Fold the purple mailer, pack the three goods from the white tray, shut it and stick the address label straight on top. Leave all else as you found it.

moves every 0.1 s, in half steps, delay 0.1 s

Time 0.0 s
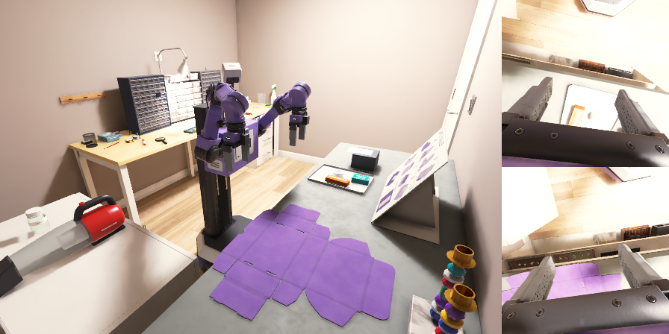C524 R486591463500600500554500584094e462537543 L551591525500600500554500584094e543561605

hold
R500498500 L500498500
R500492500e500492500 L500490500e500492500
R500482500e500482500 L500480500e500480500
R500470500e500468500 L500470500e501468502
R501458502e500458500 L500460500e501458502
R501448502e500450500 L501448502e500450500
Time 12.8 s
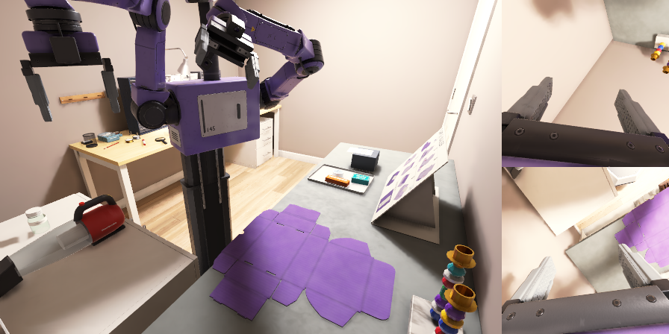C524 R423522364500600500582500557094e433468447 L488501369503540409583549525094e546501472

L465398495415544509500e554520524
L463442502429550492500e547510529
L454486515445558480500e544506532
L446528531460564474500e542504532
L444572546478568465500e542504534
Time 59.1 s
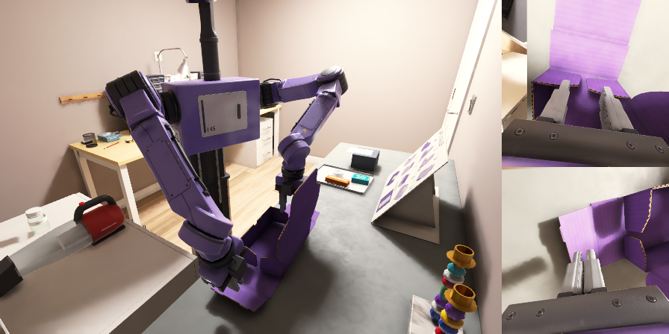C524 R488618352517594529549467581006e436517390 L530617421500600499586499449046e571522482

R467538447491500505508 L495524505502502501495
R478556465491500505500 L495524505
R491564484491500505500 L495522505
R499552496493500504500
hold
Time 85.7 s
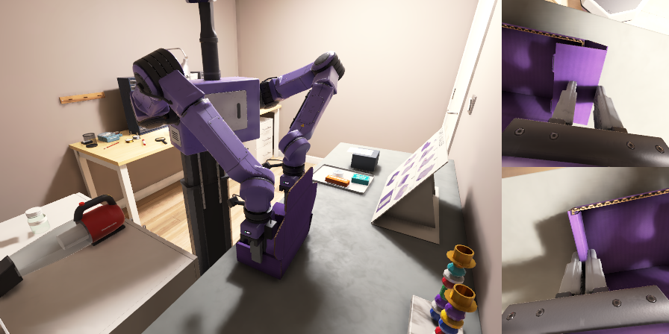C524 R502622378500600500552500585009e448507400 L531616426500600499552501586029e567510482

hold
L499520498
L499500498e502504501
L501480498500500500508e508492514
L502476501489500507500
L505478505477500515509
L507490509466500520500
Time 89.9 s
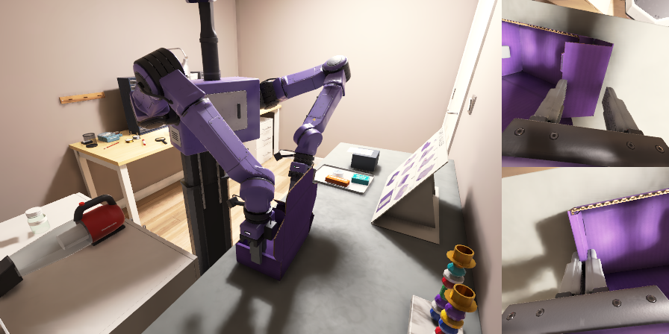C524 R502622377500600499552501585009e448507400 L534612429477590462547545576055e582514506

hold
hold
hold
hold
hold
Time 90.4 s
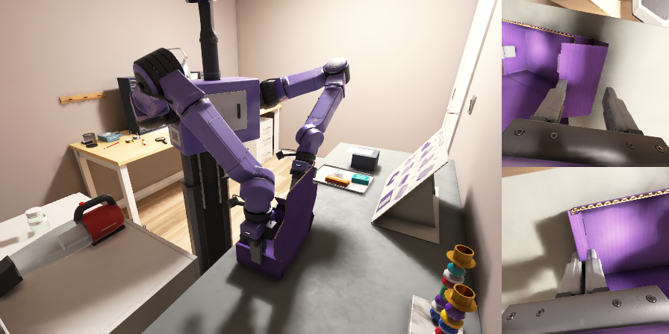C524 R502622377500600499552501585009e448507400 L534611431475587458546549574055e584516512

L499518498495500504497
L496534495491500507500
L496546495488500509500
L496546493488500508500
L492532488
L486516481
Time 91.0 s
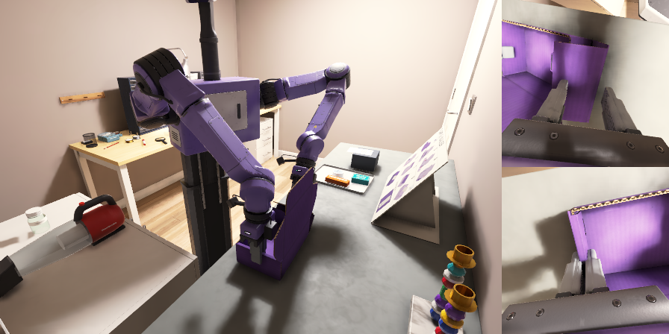C524 R502622377500600499552501585009e448507400 L534617430472584454544554572052e586521512

L482498472507500496500
L481488468516500491500
L481486468523500487500
L484490471525500485500e461462428
L484494473525500485500
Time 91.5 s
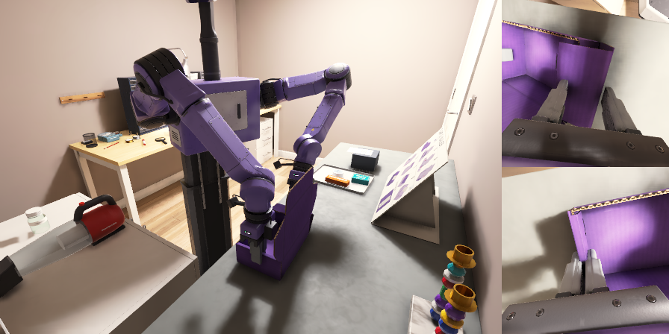C524 R502622377500600499552501585009e448507400 L531618425474587458545549574052e583519503

L487496475525498485500
L483498469530500481500
L480500466532500479503
L482510472528500482500
L487522483520500488493
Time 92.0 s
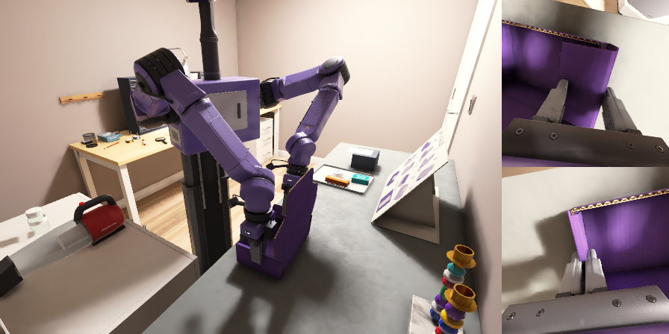C524 R502622377500600499552501585009e448507400 L528617419485596476550528582054e573514488

L497536497518500489500
L504546505520500488484e475526461
L507558509523500485500e471534456
L507566509523500485490
L507550509516500489500
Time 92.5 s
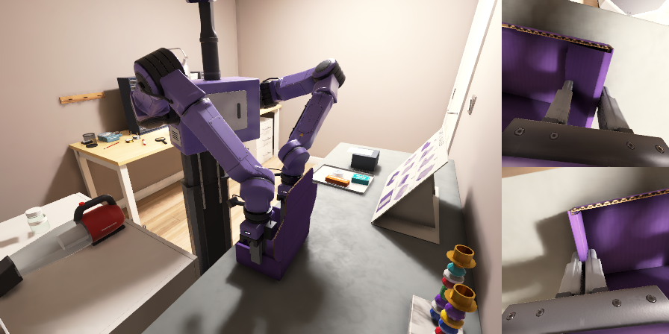C524 R502622377500600499552501585009e448507400 L527623418495599491552510585039e566517478

L507530509509500495492
L507512509
L507506511500500500490
L507504511500500500490
L507502509502500499490
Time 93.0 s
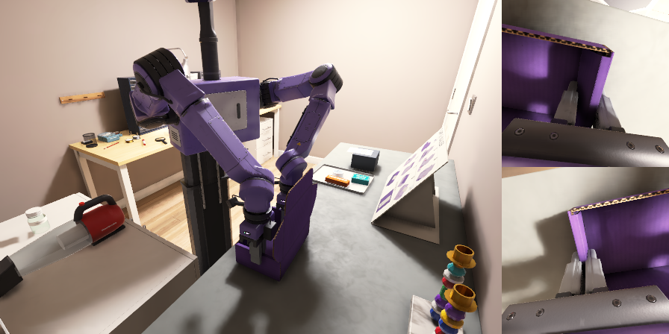C524 R502622376500600499552501585009e448507400 L528628420499600497552503585024e564519475

L505502505504500499490
L505500505504500499490
L502500501503500497491
L502500501503500497492
L502500501503500497492
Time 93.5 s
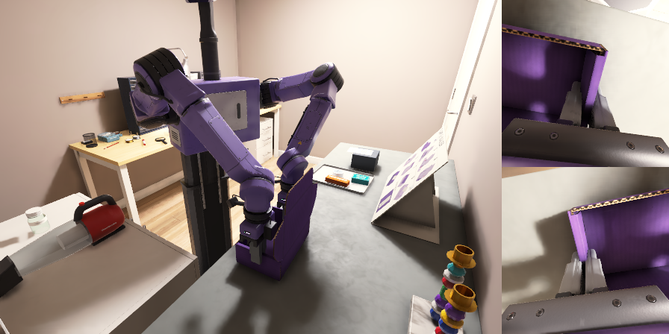C524 R502622377500600499552501585009e448507400 L528628421498600497552504585016e565519476

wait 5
L502502499
hold
L504504501
hold
hold
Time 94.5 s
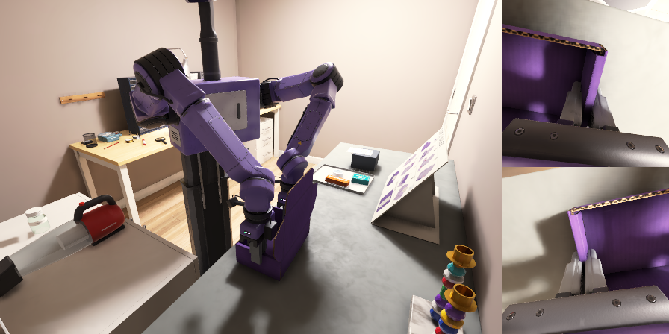C524 R502622377500600499552501585009e448507400 L528628421499600497552503585016e564519476

L502502499
L502502499500500500500
L502500499495500504500
L502498499489500507500
L501496498486500508500
L499496498488498508500
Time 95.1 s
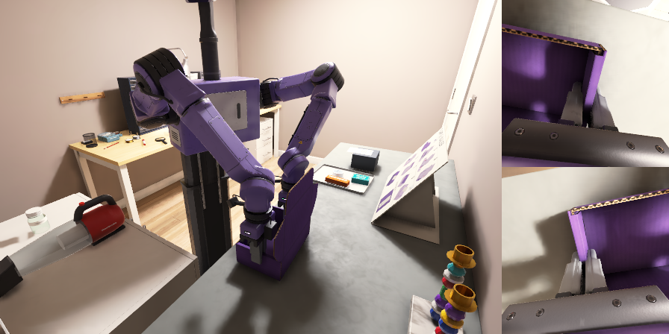C524 R502622377500600499552501585009e448507400 L529628421497600495552506585014e565519477

L500496500497498503500
L501496502504500499500
L501496502509500495500
L501498502509500495500
L501498502507500496500
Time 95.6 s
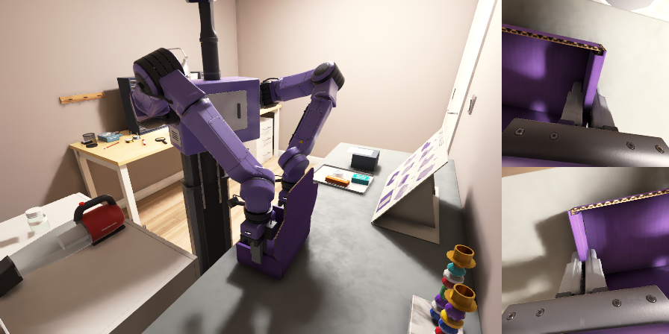C524 R502622377500600499552500585009e448507400 L529628421498600496552504585014e565518477

L500500500
L500500500
hold
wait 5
L499506498505500496500e496510493
L499512498511500493500
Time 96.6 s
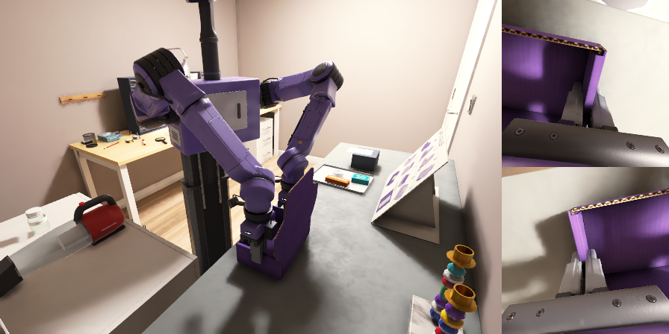C524 R502622377500600499552500585009e448507400 L529628422499600498552502585014e564518476

L500516500518500489500
L501516502523500485500
L503520503528498482500
L503522503532498481500
L501522502
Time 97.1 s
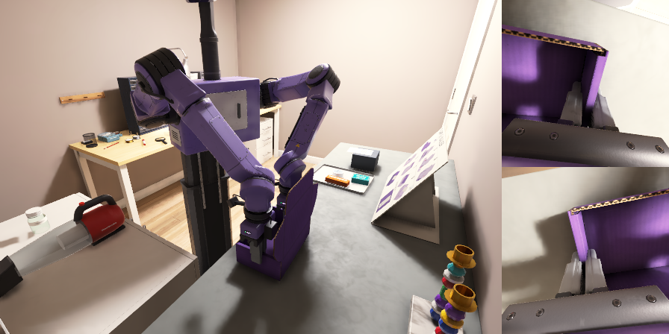C524 R502622377500600498552501585009e449507400 L529628422506599510552489585016e560520472

L501522502518500489492
L500522500511500493491
L500522500509500493490
L499522498507498496490
hold
hold
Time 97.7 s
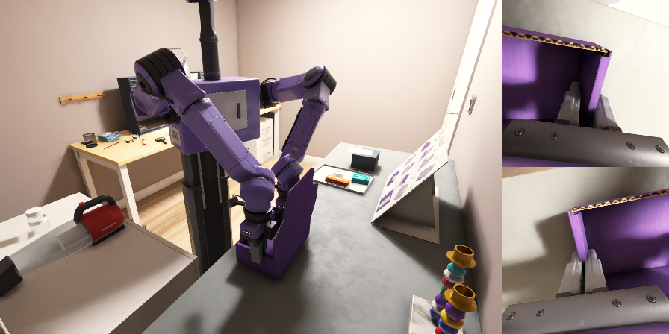C524 R502622377500600498553501585009e449507400 L530628423510598516551481584020e556521469

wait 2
L499514498502500499500
L497508497496500501516
L497504497497500503500
L497502497498498501500
hold
L500496500498500501500
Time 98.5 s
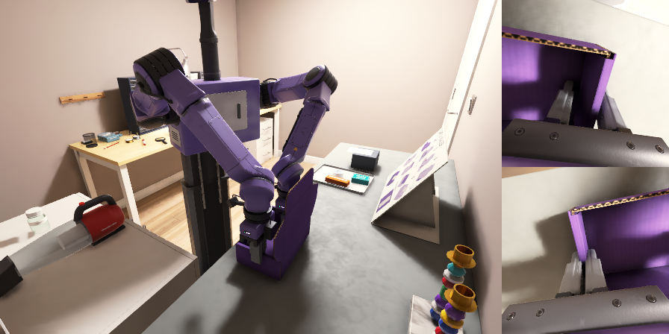C524 R502622377500600499552501585009e448507400 L529629422508599513552484584036e557520469

R502504499 L502500501500500500500e507504504
hold
hold
hold
R499504498
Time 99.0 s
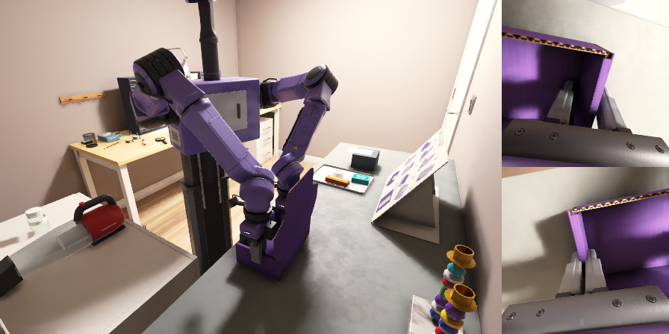C524 R502622377500600499552501585009e448507400 L529629422509599513551484584036e558520470

L499500498
L499482498495500504496
L496450495488500508500
L498422494480500512494
L499412498475500515500e545444564
L504428505479500514500
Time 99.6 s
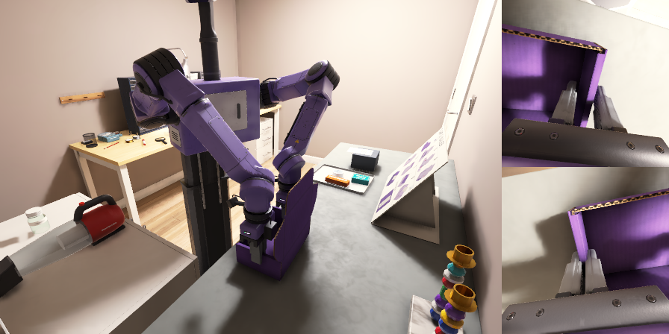C524 R502622377500600499552501585009e448507400 L529623422506600508552491585029e560516473

L511458518
L512490520
L510514514
L504526507
L501532502500500500500
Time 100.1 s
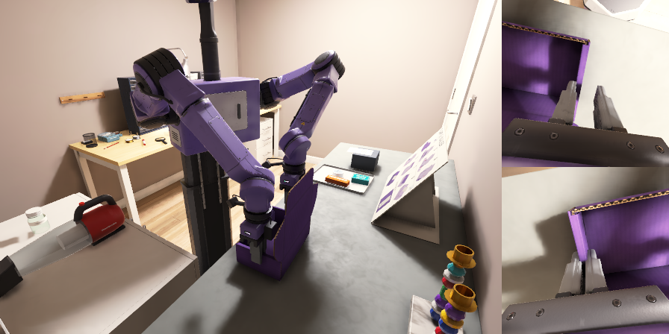C524 R502622377500600499552501585009e448507400 L531614424499600498552502585029e567510483

L501528502
hold
hold
hold
R502504499502500501519 L503504503e502506499
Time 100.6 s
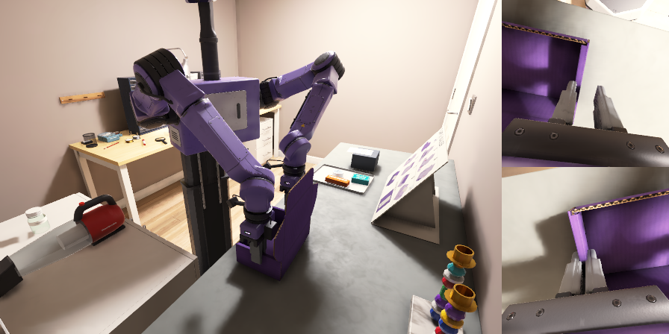C524 R502622377500600499552501585009e448507400 L530616424499600496552504585029e567510482

R502504499504500501500 L503484510
L508462535504502499500
L514442567502504499500
R499498502 L524436595502506499500e536450592
R499492502 L535440606500508500500e542458609
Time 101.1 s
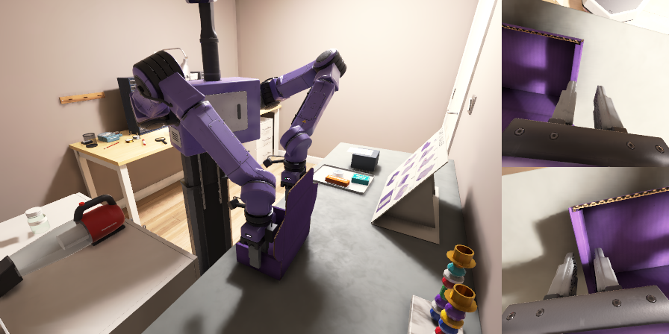C524 R502623376500600501552499585028e448508399 L532612428499600498553502585029e569507487

R498466501 L551454604502508499500e547474618
R496440495 L571470599502508499503e545490625
R489442484 L583486591502508499500e546512629
R486466479 L592498585502508499500e542524630
R487498483 L598506579502508499500e537538627
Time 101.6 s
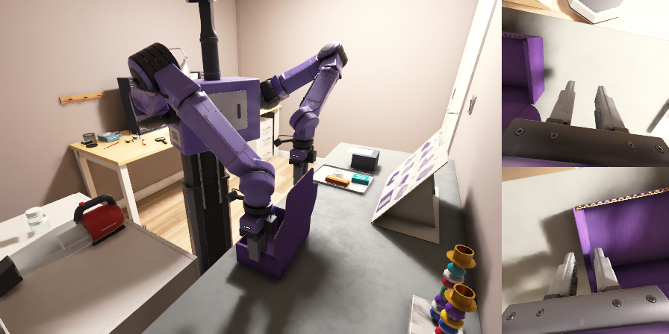C524 R502616376500600501552500585028e445503400 L543603448499600498557503582032e578502511

R493520489 L604512575502508499505e528546623
R496530495 L607516574e520554625
R499530498 L606520575501506498503e512564625
R499530498 L604524577501506498500e504578628
L597526575501506498503e494592628
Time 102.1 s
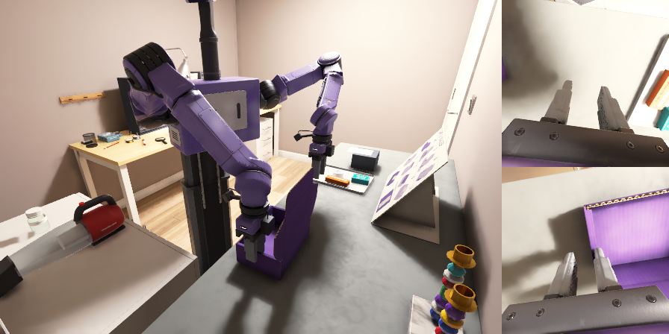C524 R500616374500600501552499585028e444504399 L563604464499600497561503579040e584512537

L583526567e486600616
L563524555e479618599
L548522545504502499500e470664587
L540520541504502499503e456684572
L546526554
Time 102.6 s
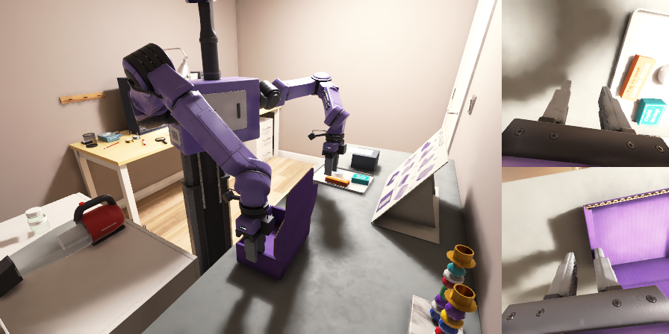C524 R500616374501600501552498585028e444505399 L578608478499600497563503578043e581534561

L558532575502500499503
L568540596e402622564
L569542601e404592557
L551532579e430558538
L531520545e462526519
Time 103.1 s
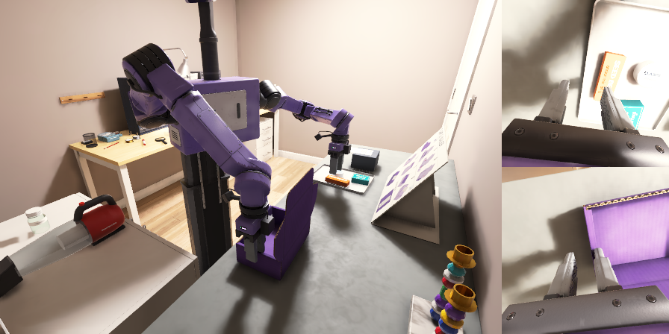C524 R500616374501600501552498585028e444505399 L589614493499600496564504577049e565565574

Le487508506
L506504500504500499500
hold
hold
hold
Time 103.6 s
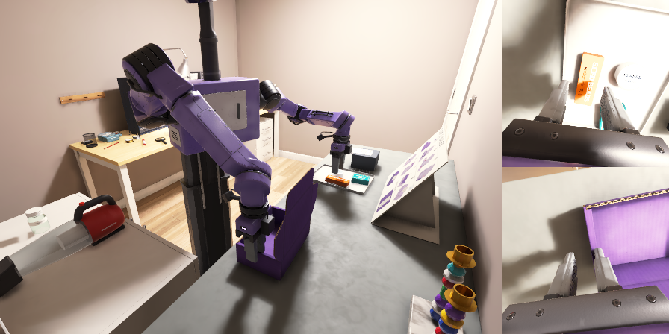C524 R500616374501600501552498585028e444505399 L592616499499600497563503577049e560569577

hold
L504502491
L505502488
hold
hold
hold
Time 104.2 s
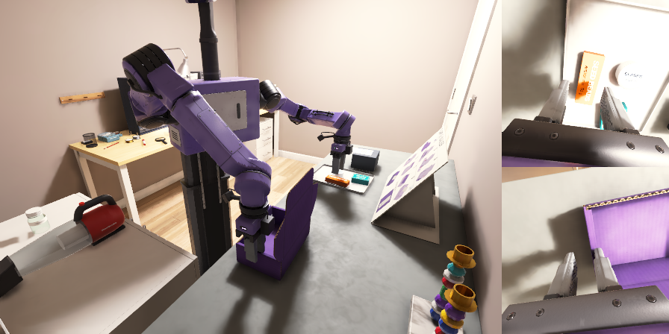C524 R500616374501600501552498585028e444505399 L592617499499600498563502577049e561568576

R499506496 L505528495
R496482493 L507552496e488522495
R480456474 L505574496e483532492
R464430452498500501490 L501576498e481534491
R440428433 L498556501e486524494
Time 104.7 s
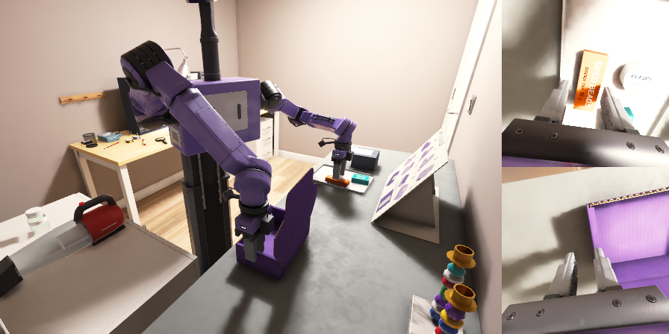C524 R499612371500600501552499585028e443503399 L594625498499600498563502577049e560571576

R424440419500500500481 L496530501499500498476e491514496
R415456409
R419466408
R440476433
hold
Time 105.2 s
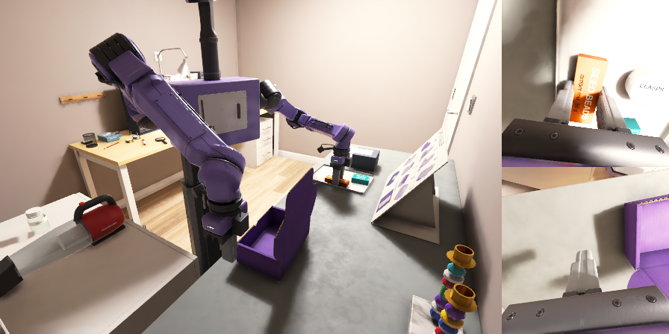C524 R484601355500600501552499585000e429500397 L593630498499600498563502577035e558574575

hold
hold
hold
L497462497
L489426491e522468504
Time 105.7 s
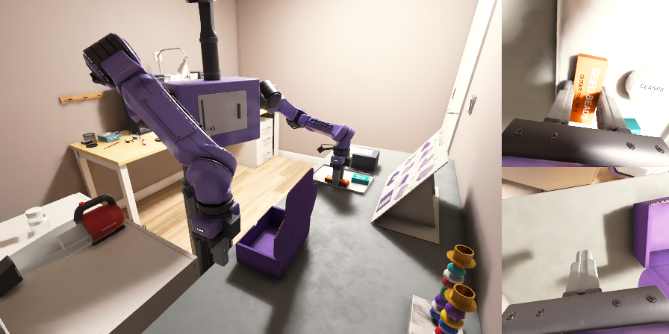C524 R481600353500600501552499585000e426500396 L593630498499600498563502577035e558574575

R500500500 L468408467e540452495
L443420445e557446480
L425442423501502502500
L417460415e592390450
L424474421499500502500e592358442
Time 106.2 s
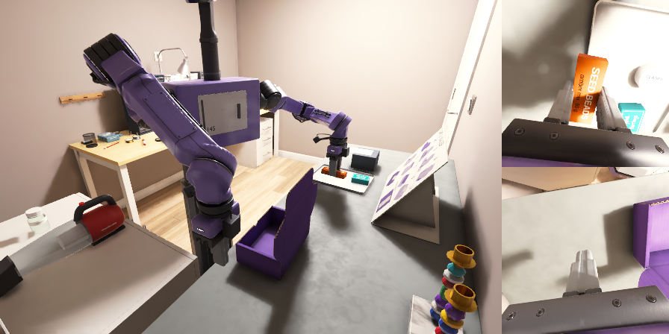C524 R481600353500600501552499585000e426500396 L584615489500600498564501577035e566565573

L437482436499498502500e583312425
L448488448498496501500e563298406
L448488448498494501500
L435488431498492501500
L420488414499492502500
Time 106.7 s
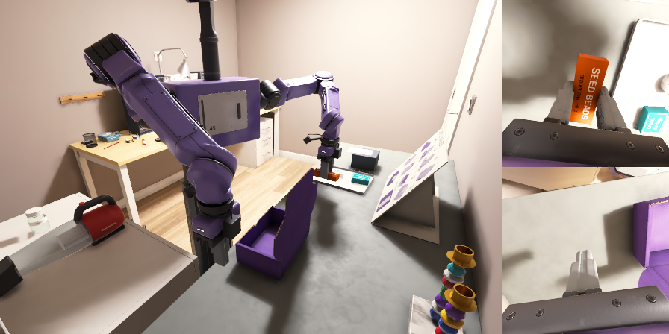C524 R481600353500600501552499585000e426500396 L572612477500600499562501579035e583529557

L411488404499490502500
L407488401499490502500
L407486403497490503500
L407486403497490503500e473460364
L408486405497490503500e467472372
